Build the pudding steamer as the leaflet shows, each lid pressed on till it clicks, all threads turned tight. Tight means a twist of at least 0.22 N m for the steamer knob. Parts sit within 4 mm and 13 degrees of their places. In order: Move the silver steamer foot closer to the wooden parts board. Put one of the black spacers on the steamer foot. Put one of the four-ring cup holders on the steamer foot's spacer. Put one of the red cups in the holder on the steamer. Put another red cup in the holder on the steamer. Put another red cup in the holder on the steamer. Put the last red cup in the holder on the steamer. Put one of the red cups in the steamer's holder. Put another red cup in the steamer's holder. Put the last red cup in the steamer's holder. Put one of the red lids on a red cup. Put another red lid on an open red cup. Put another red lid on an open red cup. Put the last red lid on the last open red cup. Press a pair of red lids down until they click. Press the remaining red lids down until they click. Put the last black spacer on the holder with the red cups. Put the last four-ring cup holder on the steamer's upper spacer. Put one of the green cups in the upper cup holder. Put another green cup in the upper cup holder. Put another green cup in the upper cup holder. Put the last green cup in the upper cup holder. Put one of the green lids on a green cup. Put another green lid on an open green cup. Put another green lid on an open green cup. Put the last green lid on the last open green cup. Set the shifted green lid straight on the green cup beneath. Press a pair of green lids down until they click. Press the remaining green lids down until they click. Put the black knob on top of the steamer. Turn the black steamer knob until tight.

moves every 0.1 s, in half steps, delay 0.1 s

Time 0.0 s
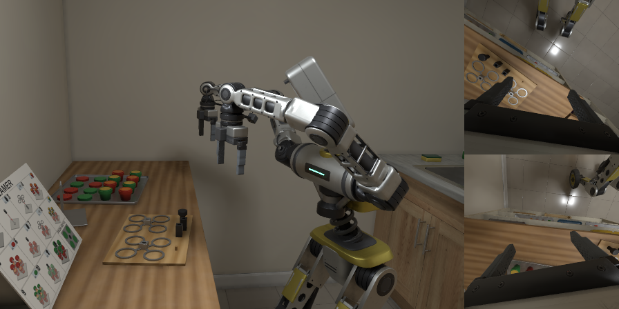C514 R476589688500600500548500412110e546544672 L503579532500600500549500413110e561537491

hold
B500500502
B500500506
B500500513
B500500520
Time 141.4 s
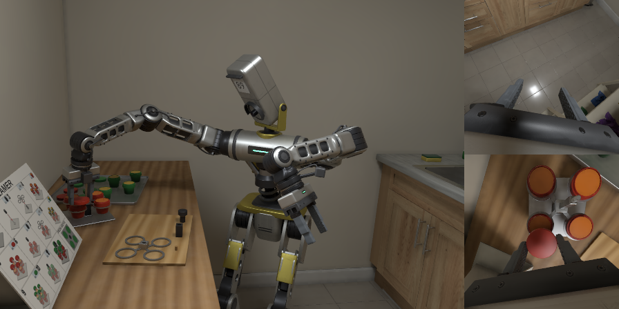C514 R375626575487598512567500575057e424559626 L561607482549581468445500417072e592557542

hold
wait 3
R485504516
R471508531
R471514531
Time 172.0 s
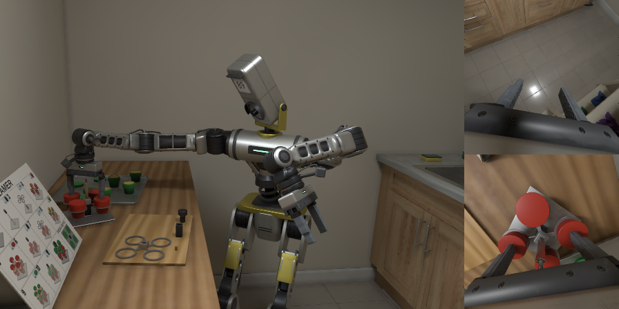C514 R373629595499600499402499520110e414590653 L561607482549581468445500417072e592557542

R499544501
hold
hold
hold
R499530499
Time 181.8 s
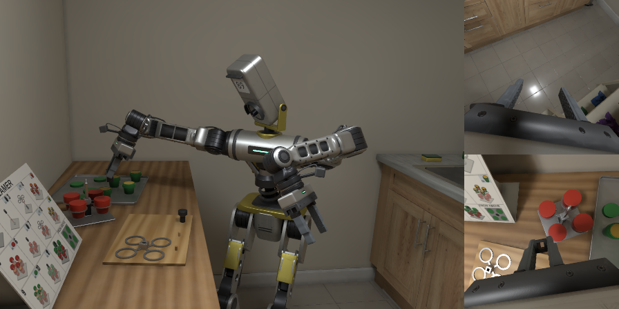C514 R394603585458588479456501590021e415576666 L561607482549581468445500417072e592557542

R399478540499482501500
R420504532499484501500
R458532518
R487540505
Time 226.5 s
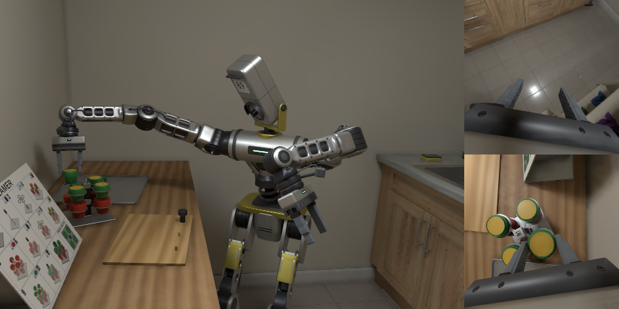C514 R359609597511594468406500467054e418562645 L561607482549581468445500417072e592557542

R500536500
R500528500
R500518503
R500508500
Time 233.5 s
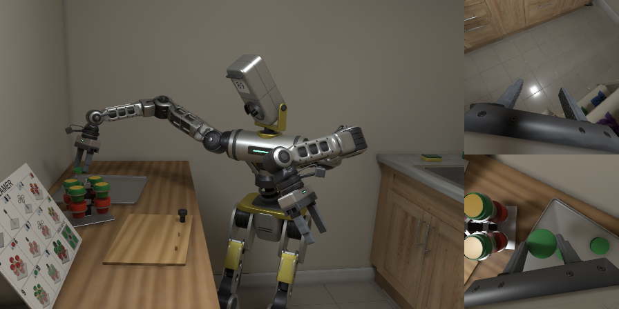C514 R353616634480594473420500560057e428556685 L561607482549581468445500417072e592557542

R508476433499440501500
R507476443500450500500
R505478447499452499500
R505476445497450500500
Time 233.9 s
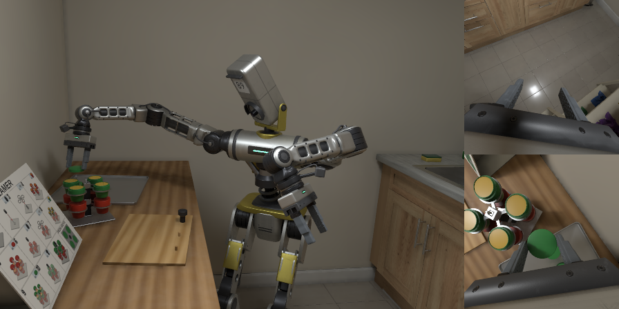C514 R355611621493594467402500520057e421563676 L561607482549581468445500417072e592557542

R507476440499448501500e492472415
R508476439500448500500e495474397
R508484442500450500500e497494393
R506510456499462501500e495510424
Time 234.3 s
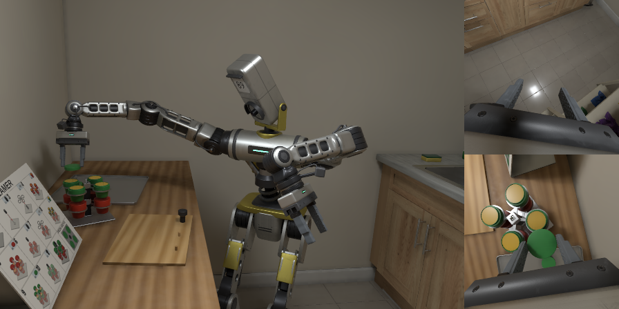C514 R356605609506594467401500483057e419559659 L561607482549581468445500417072e592557542

R503526473499476501500
R500522492499488499500
R500512497
R500506500500500500500
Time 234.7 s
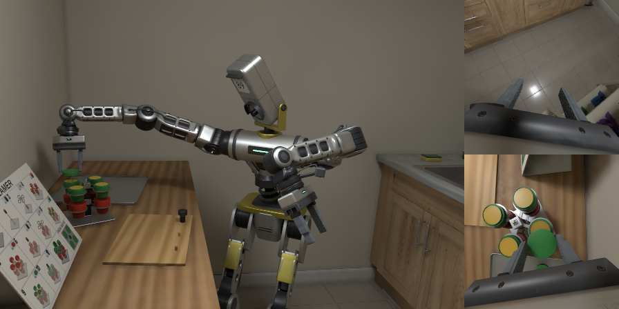C514 R356609604512594468405501467057e418562647 L561607482549581468445500417072e592557542

hold
hold
hold
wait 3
R507506484
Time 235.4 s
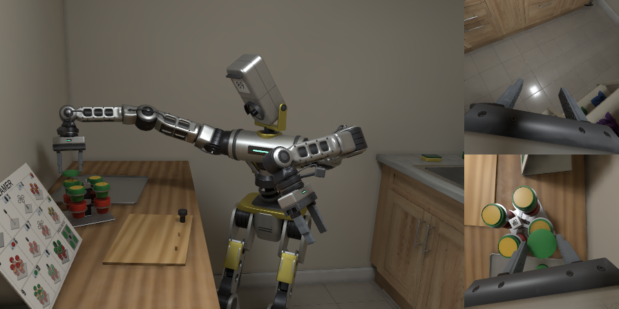C514 R357610604511594468405500468057e418562647 L561607482549581468445500417072e592557542

R513512468
R510514469
R508514480
R503514491
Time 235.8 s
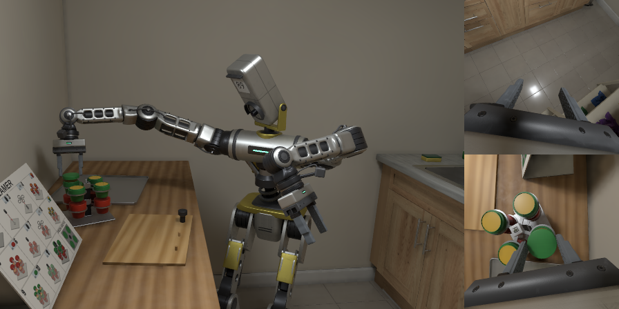C514 R358611599511594468405500468057e418562646 L561607482549581468445500417072e592557542

R501510499
R500504500
hold
hold
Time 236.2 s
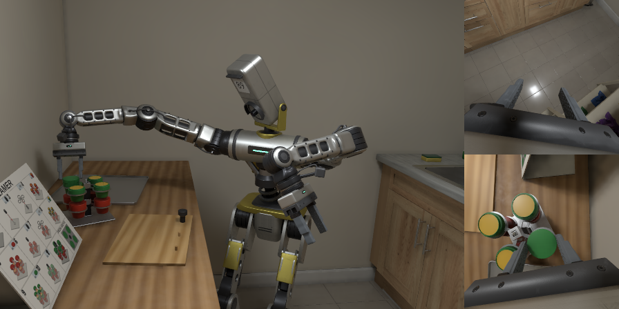C514 R359614598511594468405500468057e418562647 L561607482549581468445500417072e592557542

hold
R500500500500500500517
hold
hold
hold
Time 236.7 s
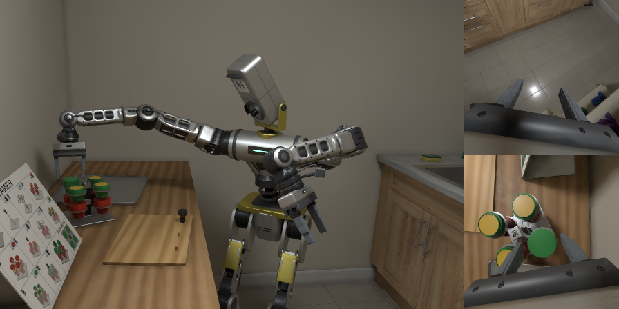C514 R359614598511594468405500468074e418562647 L561607482549581468445500417072e592557542

R500486500
R499460501
R498454520500512500500
R495478555501530501500
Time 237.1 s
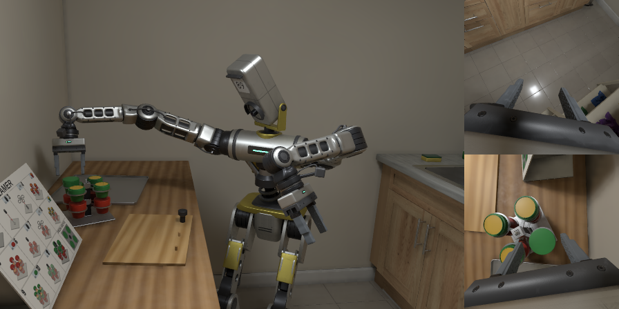C514 R358607599510594467404500471074e418560647 L561607482549581468445500417072e592557542

R491500580500542500500
R491514585500544500500
R491522582500544500500
R493526581500546500500
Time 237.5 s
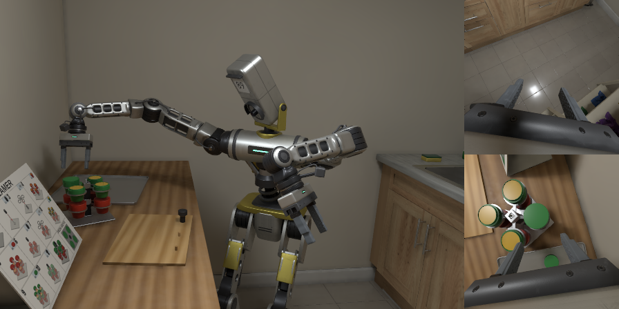C514 R357609614501594466400500498074e420557664 L560607482549581468445500417072e592557542

R491528588500548500500
R490532598500552500500e532482566
R489534608500558500500
R489536619501562499500
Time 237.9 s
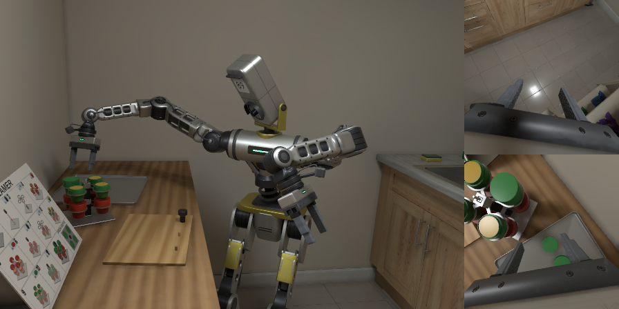C514 R355615633488594467406500534074e425557681 L561607482549581468445500416072e592557542

R489546616501560499500
R491560606503554500500
R494564574503538500500
R497560538501518501500
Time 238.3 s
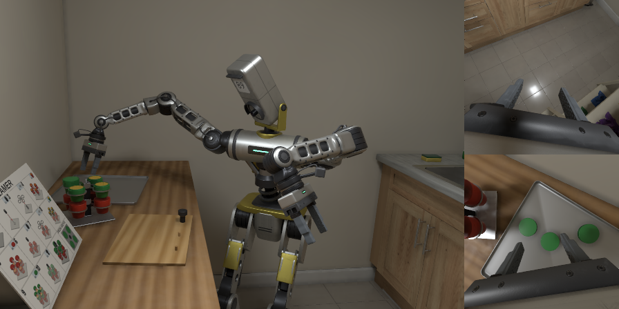C514 R353626656477594475427500569074e432552689 L561607482549581468445500417072e592557542

R499544513500506500500
R500524503
hold
hold
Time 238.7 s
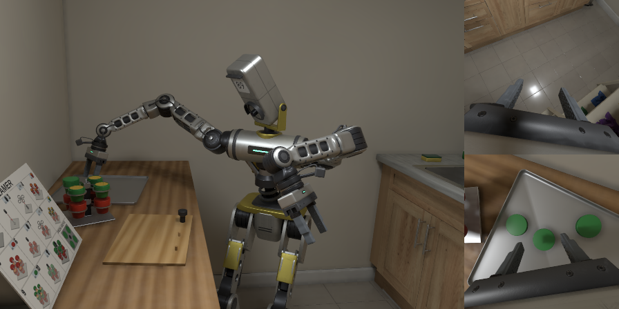C514 R353634659475594476431501572074e431555690 L561607482549581468445500417072e592557542

R500502500
R497516500
R497532500
R499542501
R500546500501500501500
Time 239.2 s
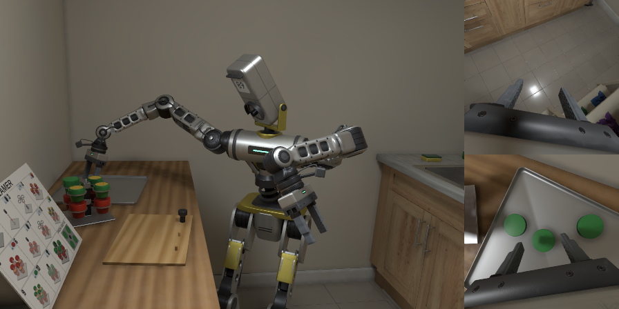C514 R353637659475594476431500572074e430557690 L561607482549581468445500417072e592557542

R500542500
R500536500
R499518501
R500506500
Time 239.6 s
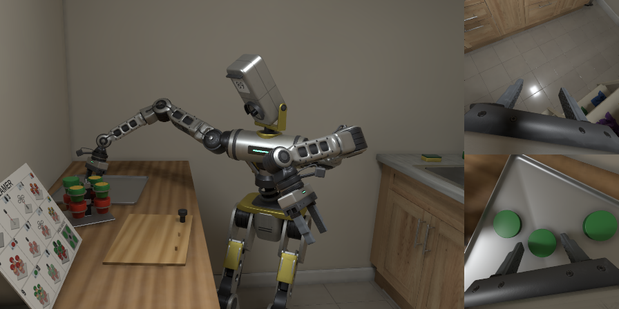C514 R353646659475594477431500572074e428560689 L561607482549581468445500417072e592557542

hold
hold
R500500500500500500481
hold
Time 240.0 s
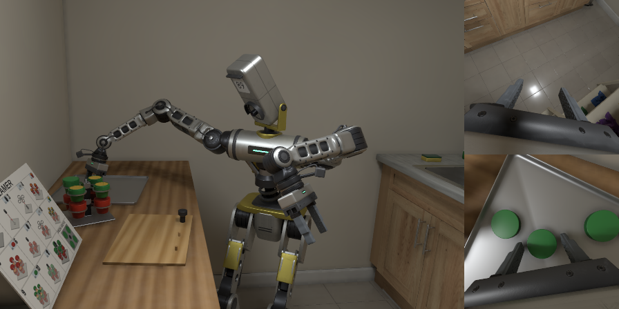C514 R353647659475594477431499572059e428561689 L561607482549581468445500417072e592557542

hold
hold
R500496500
R500474500
R501446499
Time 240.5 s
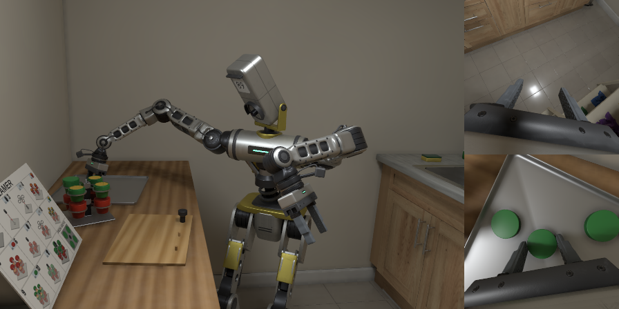C514 R353647659475594477431500572057e428561689 L561607482549581468445500417072e592557542

R505414491
R512394481
R523390464500504500500
R534398447
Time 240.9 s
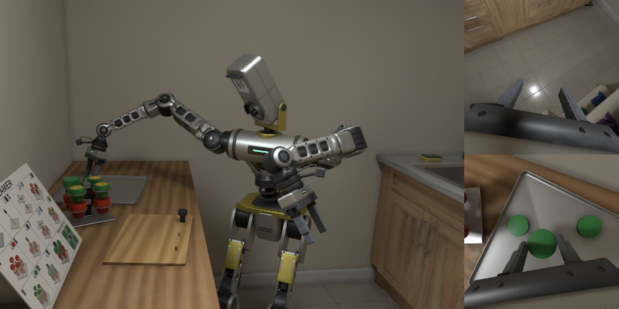C514 R354630657475594477431499572057e432552690 L560607482549581468445500417072e592557542

R546416428499506499500
R555436415499506499500
R562458405500508500500
R566472400501508499500e520460467
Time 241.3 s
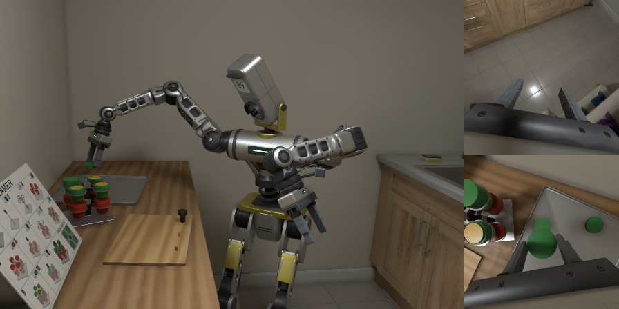C514 R363612643474594478434500575057e440539685 L561607482549581468445500417072e592557542

R568482399500508497500e508484483
R565488399499508499500e494502492
R566488398499508499500e484510491
R566488398499508499500e474516484
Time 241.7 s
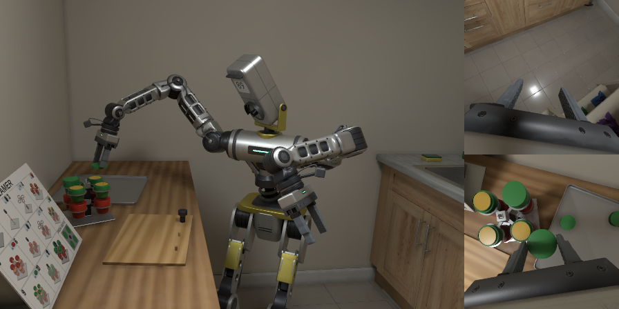C514 R377607621473594480439499579057e442533680 L561607482549581468445500417072e592557542

R566488400500508500500e472514471
R559492408500508500500e475508460
R542512435499506499500e475512468
R522530465e481514482
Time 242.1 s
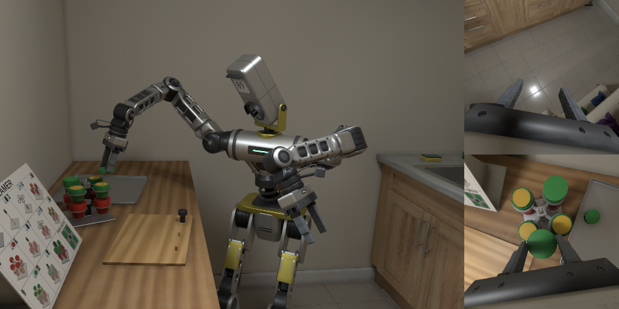C514 R391605600471594482443499582057e437536673 L561607482549581468445500417072e592557542

R508528488e490508493
R503514497e497504497
R500504500e499502501
hold
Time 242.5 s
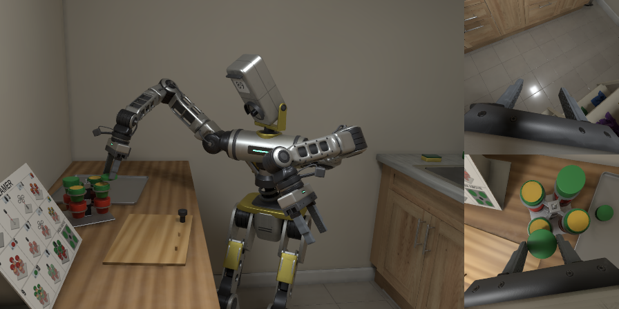C514 R394609596472594481444500583057e434537671 L561607482549581468445500417072e592557542

hold
R500502500
hold
hold
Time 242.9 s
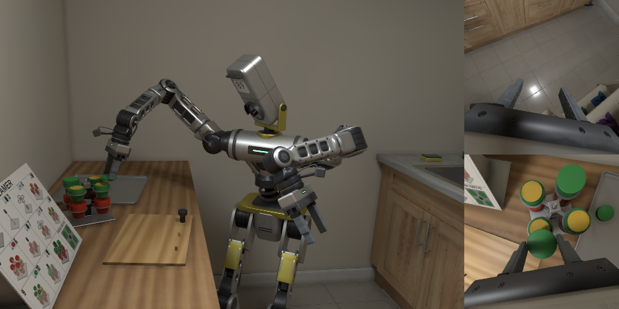C514 R394610596472594481444500583057e434538671 L561607482549581468445500417072e592557542

hold
R484504488
R470508477
R471514478
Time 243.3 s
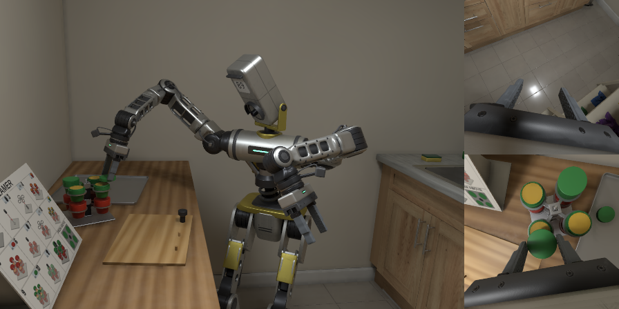C514 R391610594472594481444500583057e433538670 L561607482549581468445500417072e592557542

R481514485
R491512495
R497508497499500501500
R500506500
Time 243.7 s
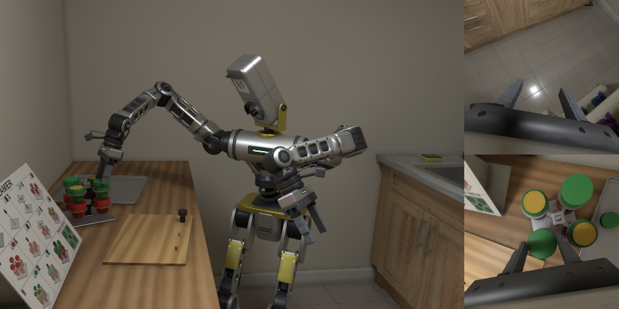C514 R388613592472594481444500583057e430540665 L561607482549581468445500417072e592557542

hold
hold
hold
R500500500500500500517
hold
